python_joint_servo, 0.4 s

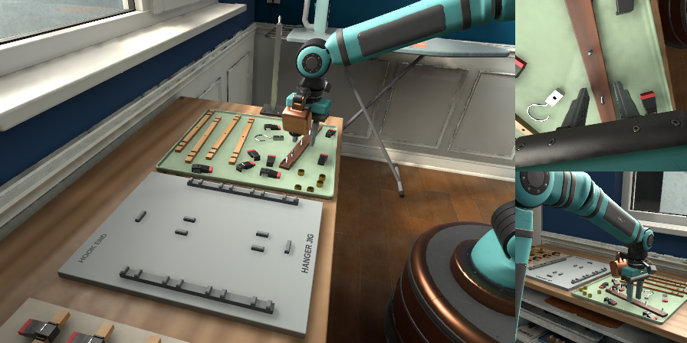R joints 9 7 108 0 65 -80, 688 -96 27, 0 0 -100, -94 33 0, 39. Base. Camera 738 764 467, 7 -83 -55, -99 -12 4
arm.servo_j([0.152, 0.119, 1.889, 0.000, 1.132, -1.388])
arm.gripper.move(0.039)
base.move(0.000, 0.000, 0.000)

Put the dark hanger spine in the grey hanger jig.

arm.servo_j([0.152, 0.122, 1.896, 0.000, 1.120, -1.388])
